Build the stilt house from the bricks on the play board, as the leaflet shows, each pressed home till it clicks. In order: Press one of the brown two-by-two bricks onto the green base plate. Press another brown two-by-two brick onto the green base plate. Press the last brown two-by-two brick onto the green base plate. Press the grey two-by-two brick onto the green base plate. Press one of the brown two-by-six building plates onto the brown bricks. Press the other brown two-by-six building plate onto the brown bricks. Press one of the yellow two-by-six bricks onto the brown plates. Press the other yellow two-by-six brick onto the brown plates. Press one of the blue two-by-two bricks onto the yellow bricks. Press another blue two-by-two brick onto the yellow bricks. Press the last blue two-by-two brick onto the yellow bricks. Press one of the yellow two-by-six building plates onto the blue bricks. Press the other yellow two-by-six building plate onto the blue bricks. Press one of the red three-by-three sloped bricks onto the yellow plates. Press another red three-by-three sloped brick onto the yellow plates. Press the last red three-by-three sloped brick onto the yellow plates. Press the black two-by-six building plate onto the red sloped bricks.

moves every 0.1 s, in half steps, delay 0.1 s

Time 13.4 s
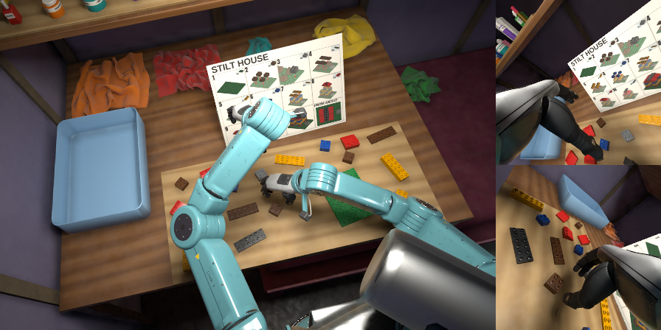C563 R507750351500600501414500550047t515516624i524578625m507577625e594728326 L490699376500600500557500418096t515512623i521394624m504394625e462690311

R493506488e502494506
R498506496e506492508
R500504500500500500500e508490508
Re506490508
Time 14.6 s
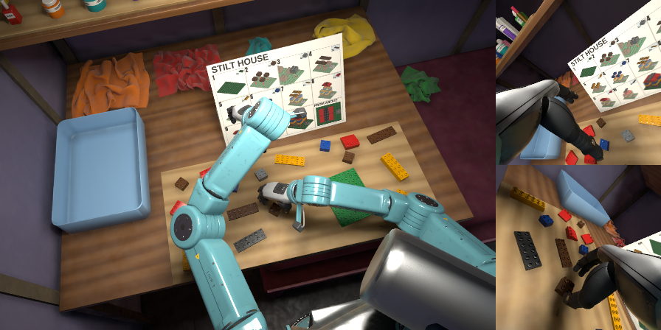C563 R505754347500600500415500553047t515516624i524578625m507577625e595727327 L490699376500600500557500418096t515512623i521394624m504394625e462690311

R500532500
R500524500t500503500i500497500m500497500
R500514500t500508500i500492500m500491500
R500508500t500512500i500488500m500488500
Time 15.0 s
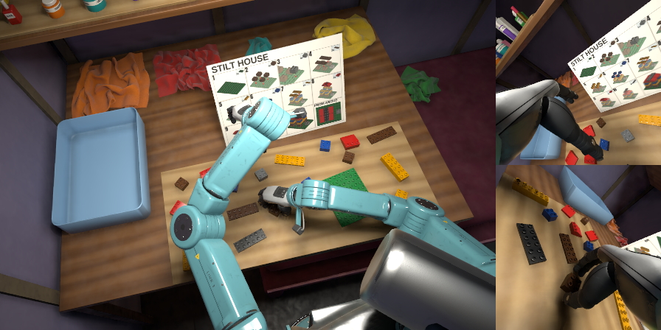C563 R505760347500600500415500553044t515517624i524576625m506576625e596729326 L490699376500600500557500418096t515512623i521394624m504394625e462690311

Rt500511500i500488500m500488500
Rt500503499i500498499m500498499
Rt501518495i499493498m499492497
Rt503533487i498487495m499486493
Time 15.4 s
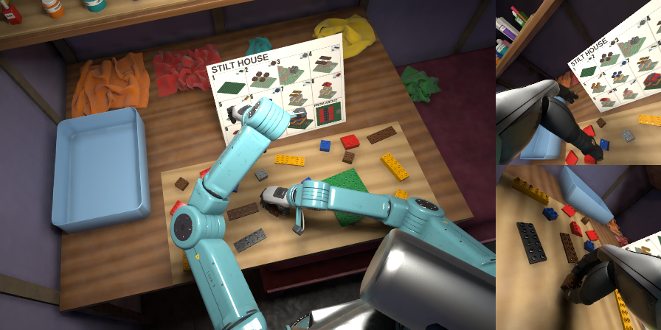C563 R505761347500600500415500553029t515524625i524568625m507568626e596730326 L490699376500600500557500418096t515512623i521394624m504394625e462690311

Rt504538484i497482494m499482492
hold
R500498500t504537484i497479493m499480491 L500502500
R502488500i498479493 L494512502e490496495
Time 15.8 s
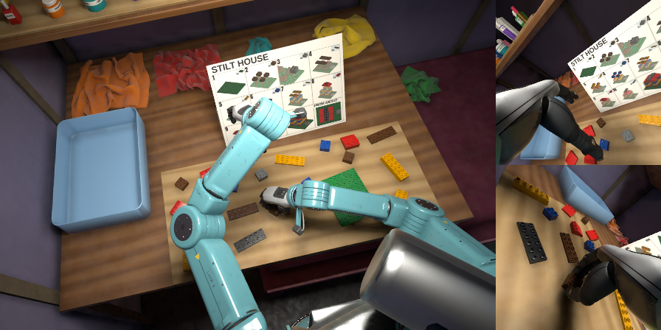C563 R505761347500600500415500553025t515528624i523568625m506567625e596730326 L490699376500600500557500418096t515512623i521394624m504394625e462690311

R508476504500496500500 L488528507500496500500e479494489
R535470514500482500500 L475556513500492500500e471502484
R568470528500468500500 L465584520500492500500e473522484
R597474540500456500500 L455604525500490500500
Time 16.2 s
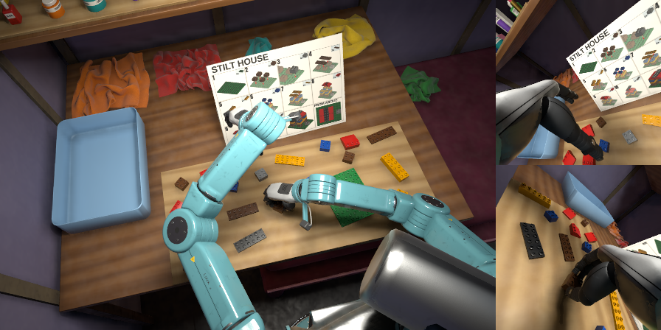C563 R510756349500600500411500545025t515527624i523567625m506567625e599728328 L486708378500600500560500420096t515512623i521394624m504394625e458690309

R613480546500448500500 L451614525500488500500
R621486547500444500500 L451618527500488500500
R623494547498442500500 L451616527500488500500
R623502549498442498500 L455606525500488500500
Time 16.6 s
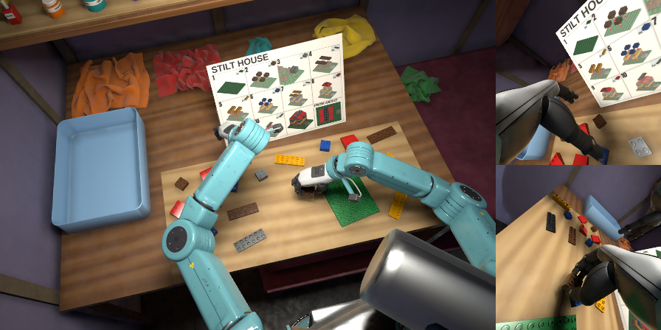C563 R534752358500600501400500509025t515527624i523567625m506567625e619724332 L476732384500600499567499425096t515512623i521394624m504394625e455700305

R619508549498444498500 L461594520500490500500
R609512544500448500500 L475566513502494500500
R594514537500456500500 L486540507
R564512524500470498500 L496518502
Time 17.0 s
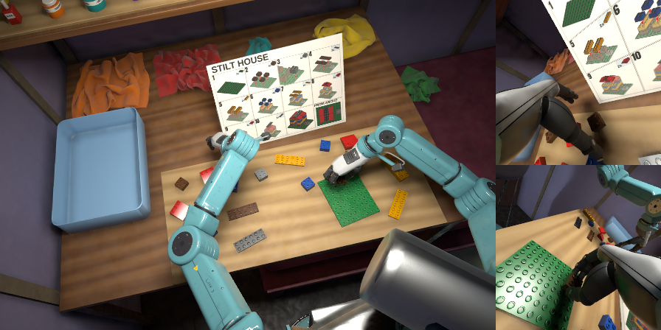C563 R558754368499600501404500471025t515527624i523567625m506567625e632719332 L469749388500600499571499430096t515512623i521394624m504394625e456708303

R531512512498484498500 L498510500
R510510505 L500504500
hold
R500504500
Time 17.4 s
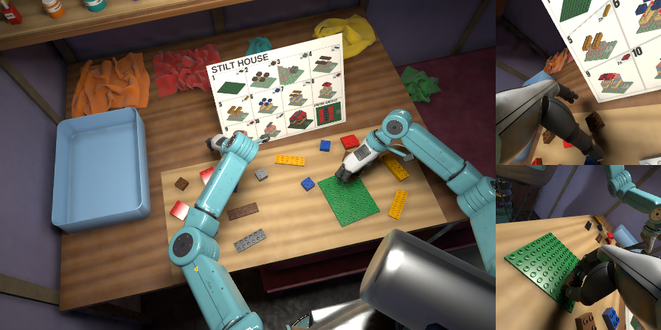C563 R564756371500600500408500460025t515527624i523567625m506567625e633718333 L469751388500600500571500430096t515512623i521394624m504394625e456709303

hold
R500502500
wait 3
Li501500500
Li502500500m501500500
Lm502500500
Li502500500
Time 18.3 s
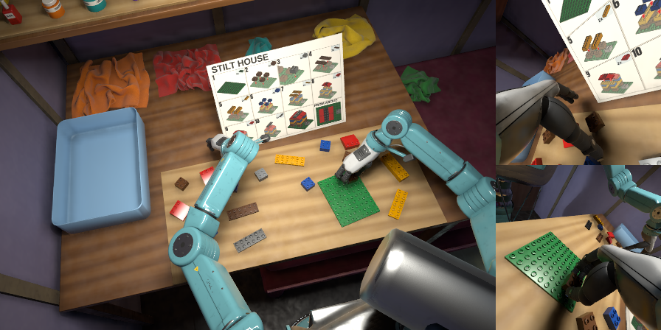C563 R564757371500600500408500461025t515527624i523567625m506567625e633718333 L469751388500600500571500430096t515512623i522395624m505394625e456709303

hold
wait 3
R500506502502498500500 L500502500t500495501i500508501m500506500
R500512504 L500506502500502500500t500490501i500514501m500511500
R500512502 L500508502t500488501i500514501m500512500
